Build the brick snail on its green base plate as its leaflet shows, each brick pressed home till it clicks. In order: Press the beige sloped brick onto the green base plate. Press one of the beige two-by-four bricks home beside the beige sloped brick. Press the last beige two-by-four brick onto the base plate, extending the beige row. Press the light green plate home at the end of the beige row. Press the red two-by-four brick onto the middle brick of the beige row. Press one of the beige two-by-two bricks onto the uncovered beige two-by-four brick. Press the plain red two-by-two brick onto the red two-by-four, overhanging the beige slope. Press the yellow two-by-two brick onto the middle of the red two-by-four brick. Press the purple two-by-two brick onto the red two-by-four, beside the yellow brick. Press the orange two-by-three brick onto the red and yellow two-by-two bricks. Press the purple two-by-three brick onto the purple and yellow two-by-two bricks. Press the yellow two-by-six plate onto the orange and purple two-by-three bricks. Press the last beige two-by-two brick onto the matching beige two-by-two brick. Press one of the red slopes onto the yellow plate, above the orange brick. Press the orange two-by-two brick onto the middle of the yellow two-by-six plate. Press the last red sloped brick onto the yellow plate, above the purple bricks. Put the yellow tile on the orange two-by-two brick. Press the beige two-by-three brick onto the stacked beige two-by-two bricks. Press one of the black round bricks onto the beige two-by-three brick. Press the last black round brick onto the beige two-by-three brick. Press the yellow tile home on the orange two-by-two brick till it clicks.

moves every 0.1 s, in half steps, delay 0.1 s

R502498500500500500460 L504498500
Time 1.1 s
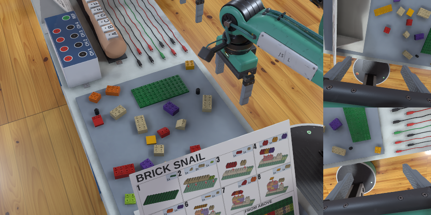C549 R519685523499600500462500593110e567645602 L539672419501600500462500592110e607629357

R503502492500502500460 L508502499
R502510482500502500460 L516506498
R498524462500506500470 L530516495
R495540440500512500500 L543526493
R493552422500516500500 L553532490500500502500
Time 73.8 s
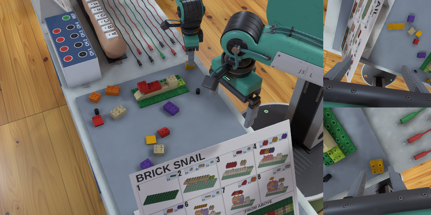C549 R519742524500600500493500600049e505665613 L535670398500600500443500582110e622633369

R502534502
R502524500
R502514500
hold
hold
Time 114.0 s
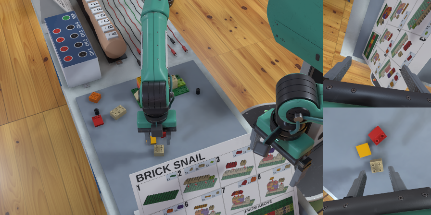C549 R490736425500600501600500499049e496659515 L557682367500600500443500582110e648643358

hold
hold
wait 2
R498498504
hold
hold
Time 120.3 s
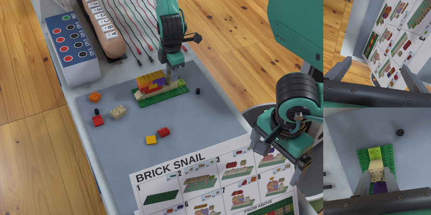C549 R502736497500600500539500408031e493647583 L557682367500600500443500582110e648644358

R502498502500500500518
R502496502
hold
hold
hold
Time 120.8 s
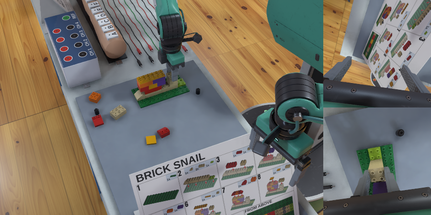C549 R502735497500600500539500408042e493647583 L557682367500600500443500582110e648644358

hold
hold
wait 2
R502488502
R502474498500502500500
R506462483500514500500
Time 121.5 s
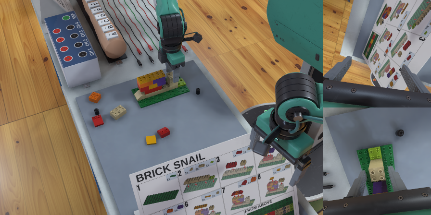C549 R502733497500600500538500408049e494646584 L557682367500600500443500582110e648644358

R512458462500528500500e498470460
R517472436500546500500
R518492413502562500500
R508508411502568500500
R494512412500570500500e495492402
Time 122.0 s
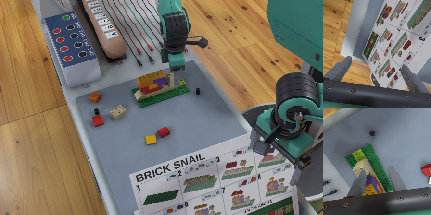C549 R505728478500600501492501400049e491640564 L557682367500600500443500582110e648644358

R485516419500572500500e498500412
R479516422500572502500e501508415
R475518420498572502500e503512417
R471520419498570500500e506516415
R471522421500562500500
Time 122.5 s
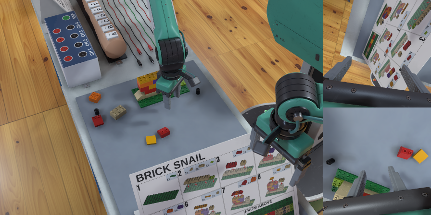C549 R499733455501600501431501428049e492641541 L557682367500600500443500582110e648644358

R474520430500550502500
R480512450498532502500
R489506473498518500500
R495502491
hold
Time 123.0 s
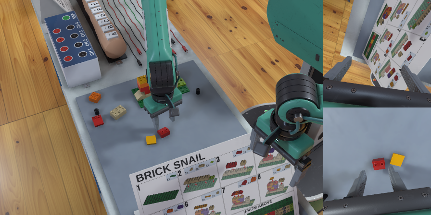C549 R494736443501600500413501450049e494645529 L557682367500600500443500582110e648644358

hold
R500498502
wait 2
R500498504
R498498504
hold
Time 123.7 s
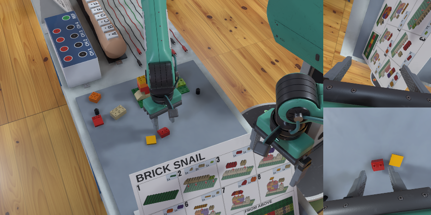C549 R494736443500600500414500450049e494645529 L557682367500600500443500582110e648644358

hold
hold
R502502502
R502510502
R500520500
R500528500
